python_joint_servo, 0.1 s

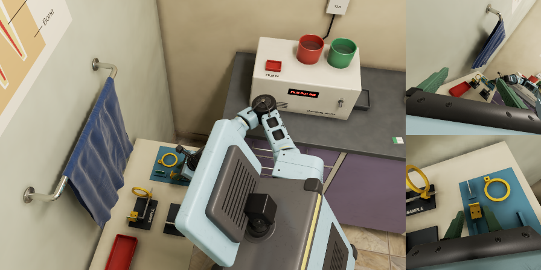R joints 108 63 -93 128 -137 65 68, 521 -255 55, 59 8 -80, 12 -99 -1, 44. L joints 33 50 48 113 -61 78 -15, 422 435 338, 65 -76 -7, -71 -64 29, 110. Torso joints 361. Base. Camera 114 406 1426, 23 -52 -82, -93 -37 -2
right.servo_j([1.880, 1.105, -1.616, 2.229, -2.392, 1.135, 1.192])
right.gripper.move(0.044)
left.servo_j([0.583, 0.880, 0.840, 1.968, -1.069, 1.358, -0.267])
left.gripper.move(0.110)
torso.move(0.361)
base.move(0.000, 0.000, 0.000)

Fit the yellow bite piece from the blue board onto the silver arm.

right.servo_j([1.860, 1.085, -1.622, 2.192, -2.405, 1.119, 1.186])
left.servo_j([0.584, 0.881, 0.839, 1.968, -1.069, 1.357, -0.268])
